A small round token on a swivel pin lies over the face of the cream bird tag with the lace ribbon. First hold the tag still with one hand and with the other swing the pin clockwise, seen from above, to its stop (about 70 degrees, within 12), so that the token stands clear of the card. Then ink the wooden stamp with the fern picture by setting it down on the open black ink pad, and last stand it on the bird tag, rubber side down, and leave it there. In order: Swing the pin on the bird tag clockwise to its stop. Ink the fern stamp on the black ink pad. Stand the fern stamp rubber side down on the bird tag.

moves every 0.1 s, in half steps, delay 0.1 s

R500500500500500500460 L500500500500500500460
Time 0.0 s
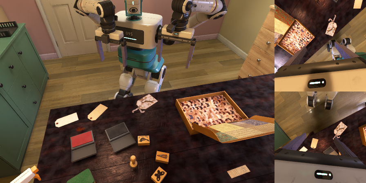C544 R463619437500600500591500458128e420565497 L539612421500600500409500542128e593564469

R503502499500502500460 L502502501500498500460
R506508496501506498460 L507504503501494498460
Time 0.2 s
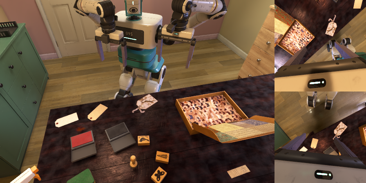C544 R463619437500600500591500458128e420565497 L539612421500600500409500542128e593564469

R511516494502510494500 L514506508503486497500
R517524490504516491460 L521510513505480498500
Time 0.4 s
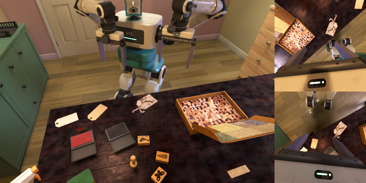C544 R464620436501600500590499455105e421566497 L540612421501600501408501539121e593564469

R525530487507522490460 L525516517508474497460
R530536485507526490460 L531520520508468497460
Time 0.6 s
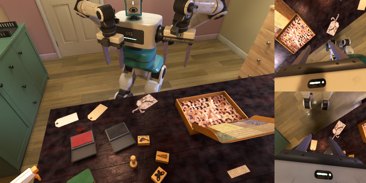C544 R466623435505600502586497449066e421567496 L542614423501600503405500531079e595564470

R532540481505526487460 L530522521510466498460
R532538481505526487464 L529524523512466498460
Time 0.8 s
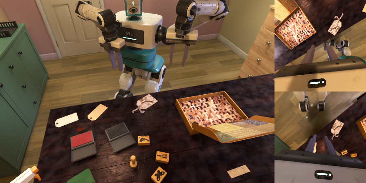C544 R469627433509600504580495441026e422570493 L545616425502600506402501518039e597566471

R532538481505528487500 L526530526511466500471
R532538481505528487500 L523532527509468504500
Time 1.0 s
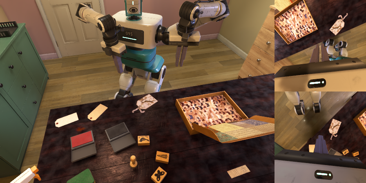C544 R473632431514599505574493433000e423573491 L548619428501599511400501505000e599568472

R531538483505528487500 L518536529512468507500
R530538480507528488500 L512542529513468510500
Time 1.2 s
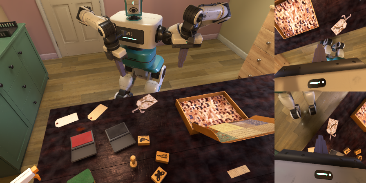C544 R476636429520598506566491425000e423576489 L551622431497599514400498493000e603571473

R530540480508528486500 L505546528514470513500
R532538481506528485500 L501550529513472514500
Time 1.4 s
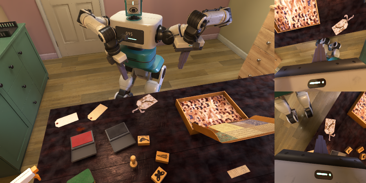C544 R479640427525597506557491418000e424579487 L552627434491598518402495481000e607577474

R532538481505528487500 L490556528515474515500e537576505
R532538481505526487500 L482562527518476519500e528564510
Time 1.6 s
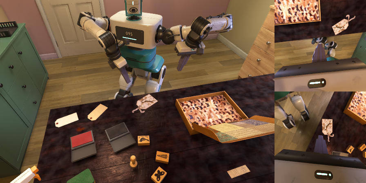C544 R483644425531595506547490412000e423582486 L551633437483596522405490470000e612585475

R531538478505528487500 L473566523518478519500e521552511
R529536478505528487500 L462568519518480519500e516542509
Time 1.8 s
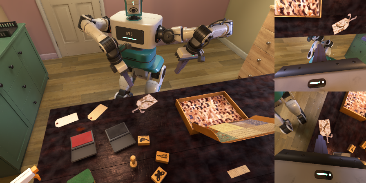C544 R486649423536593505538490408000e424585484 L549640440474593527409486461000e615592476

R531538478505528487500 L451572512521484518500e507542490
R531538478505528487500 L443572502520486515500e498556469
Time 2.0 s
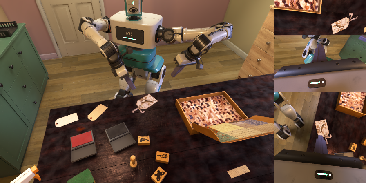C544 R490653420540591503527491404000e424588483 L544648442466589531413483453000e617597477

R530536480505526487500 L439568489518490510500
R527534483505524489500e502516494 L439558481516492503500
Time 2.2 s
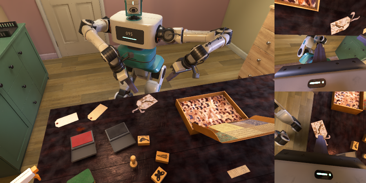C544 R493657418545589500516492402000e424591482 L538655441460584536416482448000e617603473

R526532480507524490500 L437552473514494497500e446644423
R528534479507526488500 L431548464511496494500e421624421
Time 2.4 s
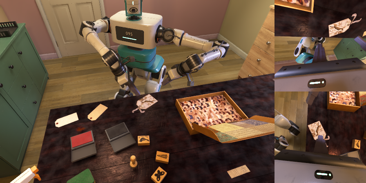C544 R496660416548588498507494400000e424593482 L531662439458582540418485445000e613618465

R528534479505526487500 L427546458511498489500e409592422
R525532482505524489500 L433540458510498487500e415552434
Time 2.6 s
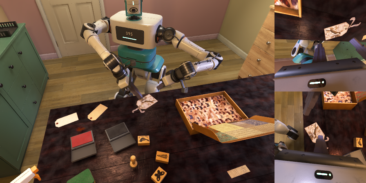C544 R499664414552585495497497400000e425596481 L523667435460581543418490444000e605632457

R521526485504520491500 L446530464505498487500e435514449
R515518489502514494500 L463520475502498490500e459500468
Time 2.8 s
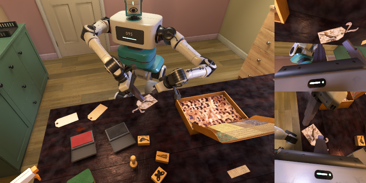C544 R502668412555583493488499401000e425598480 L517671431464581547418497443000e595639449

R508512492502508496500 L478512484e476498481
R503504497 L491504492e491496492
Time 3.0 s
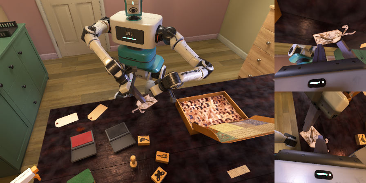C544 R503669411556582491484500401000e426600480 L513673428467582547418500442000e590639445

L496500498500500500500
hold
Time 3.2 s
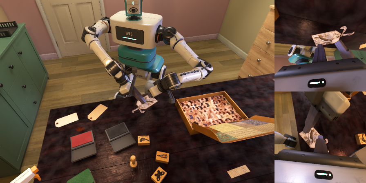C544 R503670411556582491483500401000e426600480 L512673427467582547418500442000e589638444

hold
L500506500
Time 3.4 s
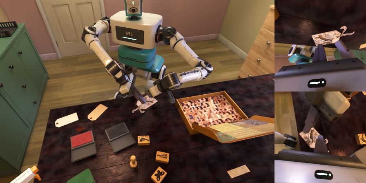C544 R503670411556582490483500401000e426600480 L512673428467582547418500442000e588638444

L500510500
Re492516499 L502508501
